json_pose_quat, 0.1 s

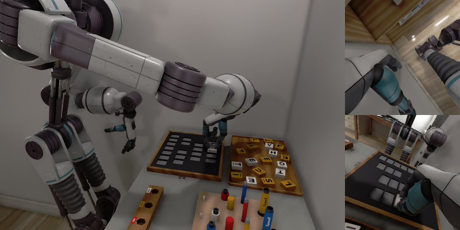R 567 119 869, -3 -14 -99, -100 7 2, 5, tips 21 39 153, 25 75 155, 9 55 79. L 61 233 768, -77 10 -63, -63 -2 78, 119, tips 21 14 152, 30 -130 154, 6 -130 154. Base. Camera 603 -848 1374, -20 91 -36, 98 22 1
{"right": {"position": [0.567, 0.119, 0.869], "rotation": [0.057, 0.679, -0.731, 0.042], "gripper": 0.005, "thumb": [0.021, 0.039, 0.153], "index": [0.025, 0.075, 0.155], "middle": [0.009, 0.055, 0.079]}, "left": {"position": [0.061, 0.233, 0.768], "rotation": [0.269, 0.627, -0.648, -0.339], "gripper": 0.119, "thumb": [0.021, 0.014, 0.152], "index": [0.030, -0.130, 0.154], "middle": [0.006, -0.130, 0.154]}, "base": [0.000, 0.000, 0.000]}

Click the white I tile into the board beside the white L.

{"right": {"position": [0.567, 0.119, 0.861], "gripper": 0.000, "thumb": [0.024, 0.057, 0.148], "index": [0.027, 0.058, 0.149]}, "left": {"thumb": [0.021, 0.013, 0.152]}}
